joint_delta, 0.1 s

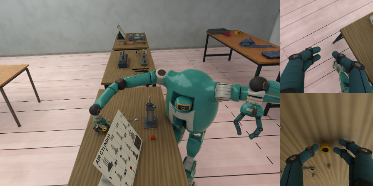R joints 77 62 -74 59 -89 93 -107, 511 -432 26, -24 -9 -97, 50 -87 -5, 47, tips 0 -30 146, 12 41 147, -12 26 147. L joints 131 121 -88 127 -77 94 -47, 332 422 338, 42 8 -91, 16 -99 -2, 30, tips 0 24 146, 12 -23 147, -12 -23 147. Torso joints 480. Base. Camera 1110 440 940, -66 -55 -51, -63 78 -3

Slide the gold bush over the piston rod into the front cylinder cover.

R481544516574501458529498t500500499i500493500m500503500 L500500500500500500500499t500501500i500500500m500500500
